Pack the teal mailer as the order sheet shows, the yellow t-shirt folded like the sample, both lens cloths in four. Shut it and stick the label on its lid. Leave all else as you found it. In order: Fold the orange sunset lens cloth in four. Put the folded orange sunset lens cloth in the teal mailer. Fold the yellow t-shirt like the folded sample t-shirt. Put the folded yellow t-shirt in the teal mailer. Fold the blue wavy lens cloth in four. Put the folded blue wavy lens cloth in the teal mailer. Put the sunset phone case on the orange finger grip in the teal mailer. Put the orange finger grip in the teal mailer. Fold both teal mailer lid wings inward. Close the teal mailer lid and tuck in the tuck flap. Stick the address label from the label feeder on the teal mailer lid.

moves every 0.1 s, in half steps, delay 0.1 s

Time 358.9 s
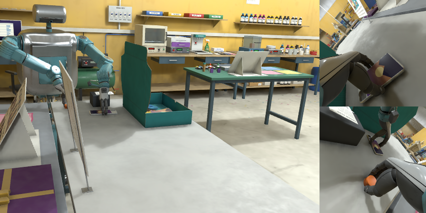C516 R361638724500600500583500444026t515524624i522566626m504565625e282555709 L419639707500600500471500596073t515496624i521409625m504408625e406581801

Rt501511498
Rt501512498
Ri500491498
hold
hold
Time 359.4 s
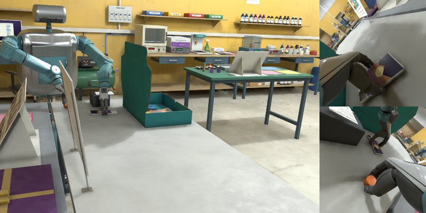C516 R361638724500600500583500444026t515525624i521566626m504565625e282555709 L419639707500600500471500596073t515496624i521409625m504408625e406581801

Rt501512497i499490497
hold
Rt501513497
hold
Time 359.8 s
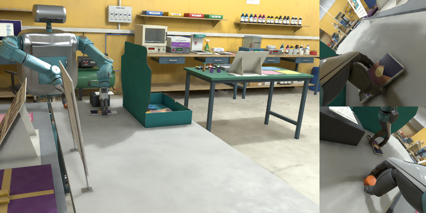C516 R361638724500600500583500444025t515525624i521565626m504565625e282555709 L419639707500600500471500596073t515496624i521409625m504408625e406581801

Rm500497499
Rt501514497
Ri499490497
Rm500496499
R500494500 L500494500
R500484500 L500484500
R500472500 L498472501
R500464500 L498464501e515480505
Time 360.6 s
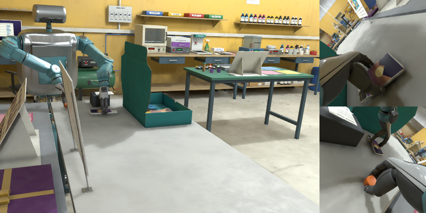C516 R361636724500600500583500444025t515525624i521565626m504565625e282554709 L419637707500600500471500596073t515496624i521409625m504408625e407581802

R500460500 L498458501e515476505
R500458500 L497456503
R496456498 L497454505
R492456499e485466497 L493452511
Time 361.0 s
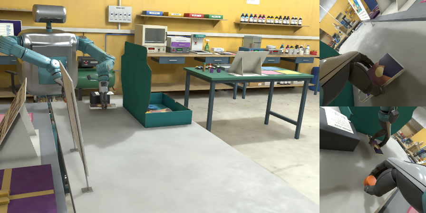C516 R361628724500600500583500444025t515525624i521565626m504565625e281549709 L418628707501600500471500596073t515496624i521409625m504408625e410577803

R483452499e480460498 L490448519
R476450499500498500500e472460498 L485446529
R467448499 L481444537t502486500
R461450497500496500500 L480444541
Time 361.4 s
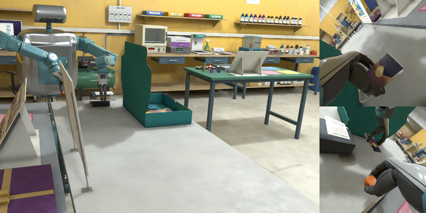C516 R357617724500600500583500445025t515525624i521565626m504565625e276541708 L416617712501600500471500596073t515496624i521409625m504408625e414573807

R459452495 L481448545501502502500
R461456497501496502500 L479454547
R461460497 L479460549
R461464497 L479466552501502502500
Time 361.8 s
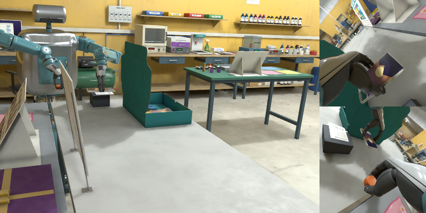C516 R348608724500600500585500447025t515525624i521565626m504565625e266535707 L412606721500600500471500596073t516496624i521409625m504408625e420570814

R456468495500498500500e449478504 L477470559501504502500
R454470495e444478505 L475472566500506500500e523486549
R452470493500498500500 L473472570500506500500
R451470495 L473472573501506502500
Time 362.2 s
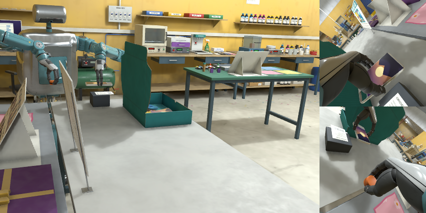C516 R339601723500600500585500448025t515525624i521565626m504565625e254531708 L407600734501600500474501597073t516496624i521409625m504408625e425568824

R449474493500498503500 L473476573501508502500
R452476493 L472478571501508502500
R456478495500498500500 L473480567501508502500
R459480495 L477482559501506502500
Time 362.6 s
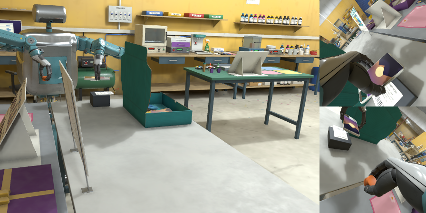C516 R329595722500600500586500449025t515525624i521565626m504565625e241530710 L402595750500600500479500598073t516496624i521409625m504408625e429566835

R466484494 L482486550501506502500
R476488497 L487490537t500486500i499510501
R486492499 L491494523502504499500
L496498511
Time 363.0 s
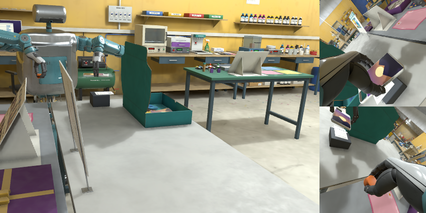C516 R322592721500600500586500449025t515525624i521565626m504565625e232531713 L398592760500600500483500598073t516496624i521408625m504408625e430565844

R499500498
hold
hold
B499501500
B496506499
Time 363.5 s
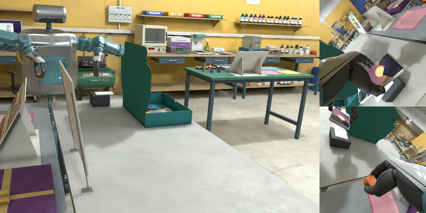C516 R322592721500600500586500449025t515525624i521565626m504565625e231531713 L398592760500600500483500599073t516496624i521408626m504408625e430564844

Rt500514497i500489497 B489516497
Lt499486500i500510500 B480527494
B473537492
B468544491
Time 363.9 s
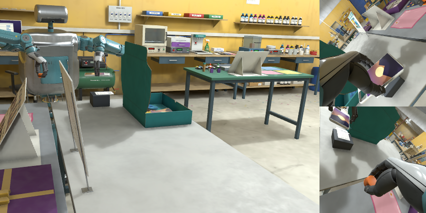C516 R323592728500600500586500449025t514525624i521565626m504565625e232531721 L400592766500600501484500599073t516496624i521409626m504408625e433564850

B465548490
L500500500 B464549490
B466547490
B469542491
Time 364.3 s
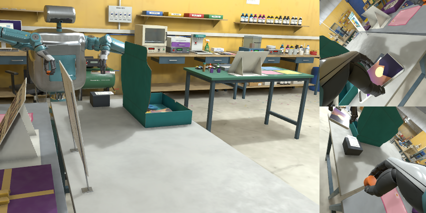C516 R329592751500600500584500446025t514525624i521565626m504565625e237531747 L406592788500600500487500599073t515496624i521409625m504408625e442564870

B475535493
B482526495
B489515497
hold
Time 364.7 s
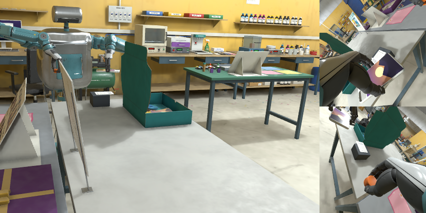C516 R333592770500600500583500444025t514525624i521565626m504565625e242531767 L412592804500600500490500599073t515496624i521409625m504408625e449564885

B500503498
B501508494
Rt502514497m501496498 B500515490
B499521487
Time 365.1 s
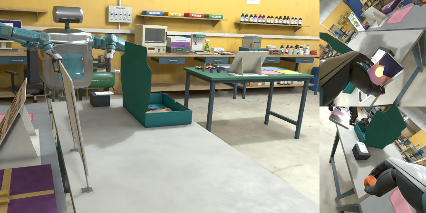C516 R334592771500600500582500443025t514525624i521565626m504565625e243531770 L412592805501600500491500600073t515496624i521409625m504408625e451564886

B499526484
B499531481
B499536478
B499541475
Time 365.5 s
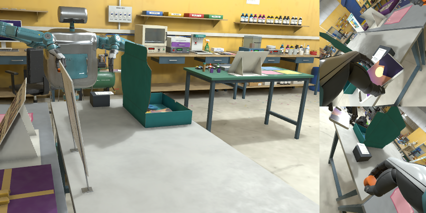C516 R338592776500600500580500439025t514525624i522565626m504565625e247531779 L418592806501600500495500600073t515496624i521409625m504408625e460564886

B499545472
B499549469
B499553467
B499556465
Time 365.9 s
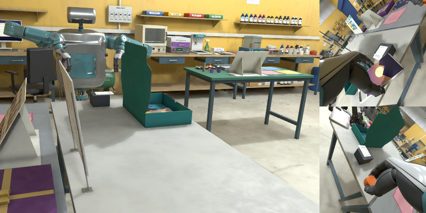C516 R345592785500600500574500433025t514525624i522565626m504565625e255531796 L428592808501600500504500600073t515496624i521409625m504408625e477564884

Rt503514497 B499559463
Lt502486500 B499563460
B500566459
B500568457
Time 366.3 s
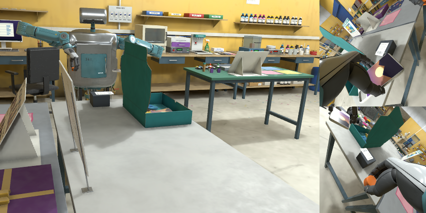C516 R356592796500600500566500425025t516525624i522565626m504565625e268531817 L441592809501600500515500599073t515496624i521409625m504408625e498564879

B500570456
B499571455
B499572455
B500573454
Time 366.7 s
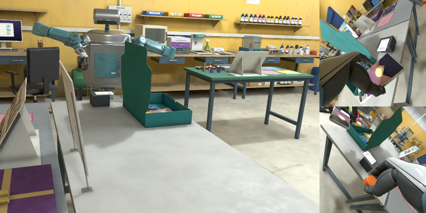C516 R371592807500600500555500417025t516525624i522565626m504565625e286531839 L456592809501600500528500596073t516497624i521409625m504408625e522564870

B500574454
B500574454
B500573454
B500572455
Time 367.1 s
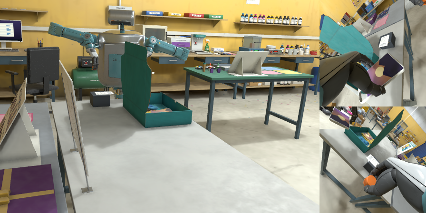C516 R388592816500600500543500410025t516525624i522565626m504565625e308531860 L473592806500600500541500591073t516497624i521409625m504408625e547564857

Lt500486500 B500571456
B500569456
B499567457
B499565459
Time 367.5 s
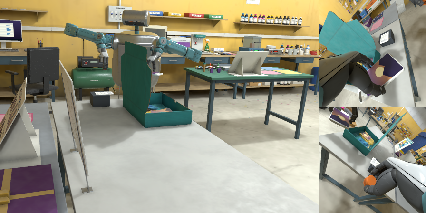C516 R405592822500600500530500405025t516525624i522565626m504565625e332531877 L488592801500600500554500584073t516497624i521409625m504408625e568564841

B499562462
B499559464
B499555465
B500551467
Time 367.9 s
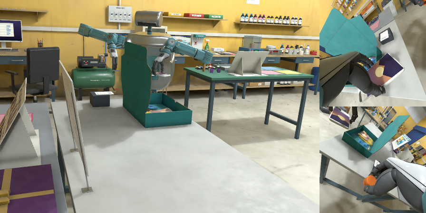C516 R421592826500600500519500402025t516525624i522565626m504565625e355531889 L501592795500600500563500578073t515497624i521409625m504408625e585564825

B500547470
B499543473
B499539476
B499534479
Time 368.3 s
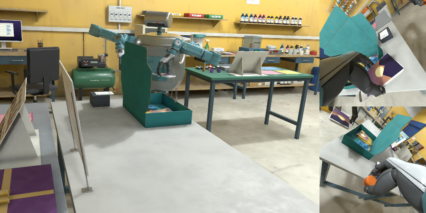C516 R434592827500600500509500400025t516525624i522565626m504565625e374531897 L510592789500600500570500571073t515497624i521409625m504408625e597564811

B499529482
B499523485
Rt501514497m500497499 B499518489
B499513492
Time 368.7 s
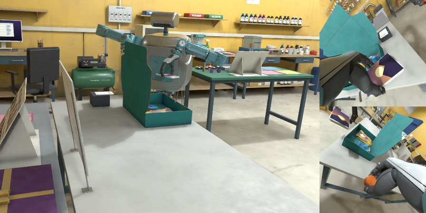C516 R441592827500600500504500400025t516525624i522565626m504565625e386531900 L515592785500600500574500567073t515497624i521409625m504408625e603564803

B500508495
hold
Lt499486500m501504501 B501504498
B501509494
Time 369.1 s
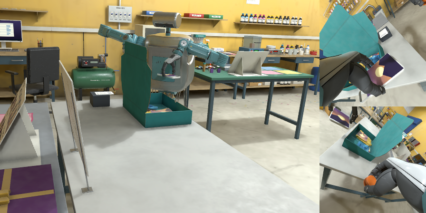C516 R444592827500600500502500400025t516525624i522565626m504565625e389531901 L517592783500600500575500566073t515497624i521409625m504408625e605564800

B502516489
B503523485
B505529482
B506534478
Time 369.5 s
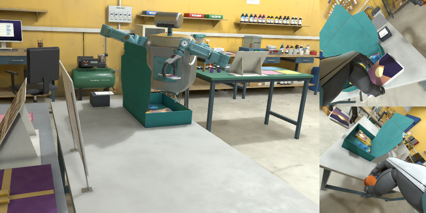C516 R447592827500600500499500400025t516525624i522565626m504565625e394531902 L518592781500600500577500564073t514496624i521409625m505408626e607564794

B506539475
B507544471
B508548468
Lt502486500 B509553466
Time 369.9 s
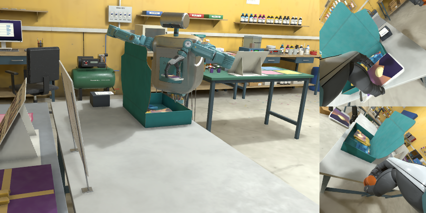C516 R455592824500600500492500400025t516525624i522565626m504565625e409531902 L523592772500600500582500558073t514496624i521409625m505408626e613564779

B510557463
B511560460
B511563459
B512566457
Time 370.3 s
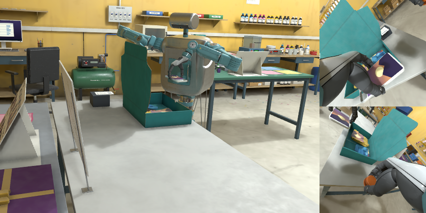C516 R467592818500600500480500402025t516525624i522565626m504565625e430531901 L529592759500600500588500548073t515496624i521409625m505408626e619564755

B513568455
B513569454
B513571454
B513572453
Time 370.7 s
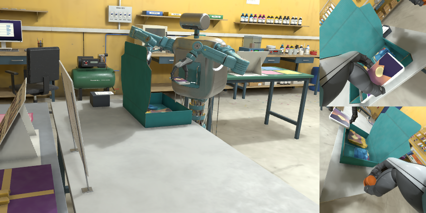C516 R480592809500600500467500406025t516525624i522565626m504565625e454531897 L533592742500600500593500536073t515496624i521409625m505408626e622564727

B513571453
B513571454
R498500501 B513570454
B513569455
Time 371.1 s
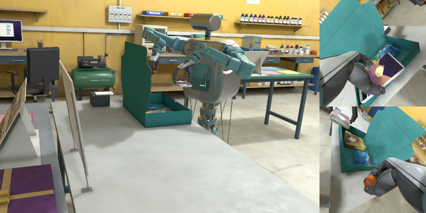C516 R493592798500600500454500411025t516525624i522565626m504565625e480531888 L536592724500600500598500522073t515496624i521409625m505408626e621564696

B512566456
Rt501514497i499488496 B511564458
B511561460
B510558462
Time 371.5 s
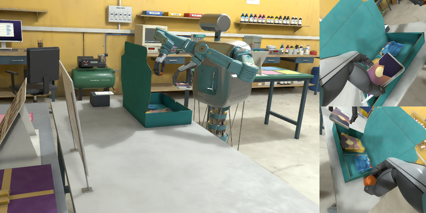C516 R503592786500600500443500418025t516525624i522565626m504565625e502531877 L536592707500600500600500509073t515496624i521409625m505408626e617564668

B510554464
B509550467
B508545470
Lt502486500m499504499 B506541474
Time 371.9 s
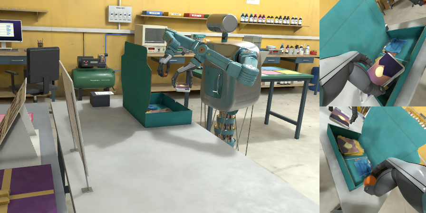C516 R510592775500600500434500425025t515525624i521565625m504565625e519531866 L534592693500600500600500497073t515496624i521409625m505408626e610564645

B505535477
B505530481
B504524484
B503518488
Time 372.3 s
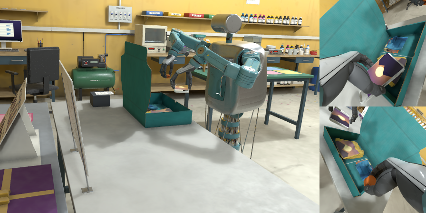C516 R514592767500600500429500430025t515525624i521565625m504565625e530531857 L532592684500600500600500490073t516497624i521409625m504408625e604564630

B502512492
Lt499486500m500504500 B501506496
hold
hold
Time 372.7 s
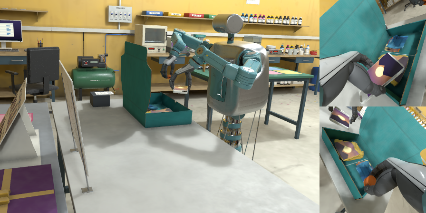C516 R515592764500600500427500432025t515525624i521565625m504565625e534531854 L531592680500600500599500488073t516497624i521409625m504408625e602564625

hold
hold
R499502498
R490510495500494500500 L495502504500506500500
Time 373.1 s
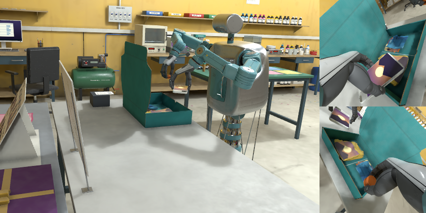C516 R515592765500600500427500432025t515525624i521565625m504565625e534531854 L531592681500600500599500488073t515497624i521409625m504408625e602564625

R481522487500486500500 L490504506500514500500
R470534481500480500500 L485508507500520500500
R465540477500476500500 L484510509500524500500
R464544476500474500500 L481510511500526500500
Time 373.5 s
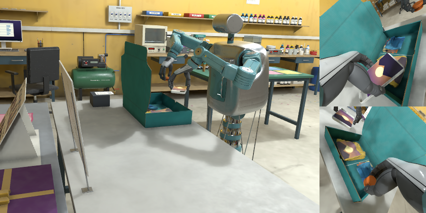C516 R511596762500600500433500426025t515525624i521565625m504565625e532533853 L529592682500600499598500479073t515497624i521409625m504408625e601565626

R464548476500476500500 L479510512501528502500
R468550480500478500500 L479510512501528502500
R476548484498482501500e483514477 L481510511500526500500
R482546489498486501500 L481510511500524500500
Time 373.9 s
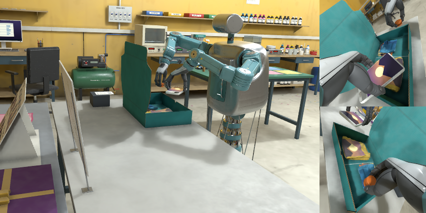C516 R504606758501600501447501415025t515525624i521565625m504565625e527537847 L525595684500600500592500460073t515497624i521409625m504408625e598567627

R488546492500490500500 L481508511500524500500
R492546494500492500500 L482508513500522500500
R493548495500492500500 L482510513500522500500
R495548497500494500500 L482510513500522500500
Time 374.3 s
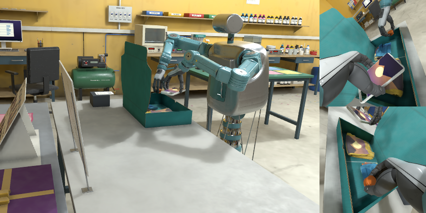C516 R501616756500600500454500411025t515525624i521565625m504565625e524541844 L521597687500600500583500445073t515497624i521409625m504408625e594568630

R495546497500494500500 L482508513500522500500
R496540498 L483508511501520502500
R499536498498498501500 L485508510501518502500
R499532498 L486508512500518500500
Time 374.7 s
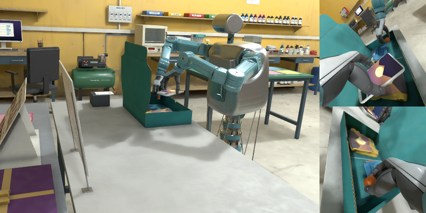C516 R500625755500600501458501409025t515525624i521565625m504565625e522546841 L517599690500600500573500432073t515497624i521409625m504408625e590569632

R500530500 L486506512500518500500
R500528500 L486506512500518500500
R500526500e496510493 L488506510500516500500
R500524500 L491506511500516500500
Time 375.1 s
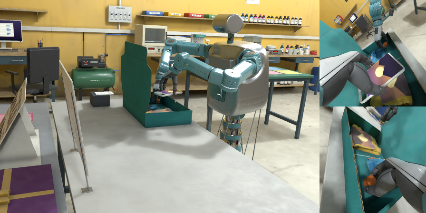C516 R500632755500600500459500409025t515525624i521565625m504565625e521550840 L514600692500600500564500423073t515497624i521409625m504408625e586571635

R500520500 L491506508500514500500
R500516500 L492506506500512500500
R500512500 L494504505500508500500
R500506500
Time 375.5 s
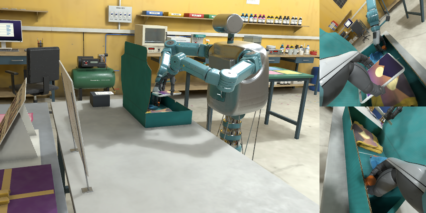C516 R500636755500600500459500409025t515525624i521565625m504565625e521552839 L512601694500600501555500417073t515497624i521409625m504408625e583571638

hold
hold
R500500500m500498500
hold
hold
